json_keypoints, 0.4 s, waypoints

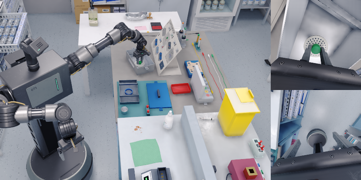R 555 -101 253, 0 0 -100, 0 -100 0, 110. L 69 850 25, 0 -1 -100, -9 -100 1, 29. Base. Camera 1319 -423 1532, -49 49 -72, 68 74 4
{"right": {"points": [555.1, -100.6, 372.8, 555.1, -35.6, 252.8, 555.0, -165.6, 252.8]}, "left": {"points": [69.0, 850.5, 145.4, 66.5, 825.5, 25.6, 71.2, 874.2, 25.3]}, "base": [0.0, 0.0, 0.000]}

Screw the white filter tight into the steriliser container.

{"right": {"points": [554.9, -99.6, 373.5, 554.9, -34.7, 253.4, 554.8, -164.7, 253.5]}, "left": {"points": [69.2, 850.7, 144.1, 67.2, 840.2, 24.2, 70.7, 859.9, 24.1]}}
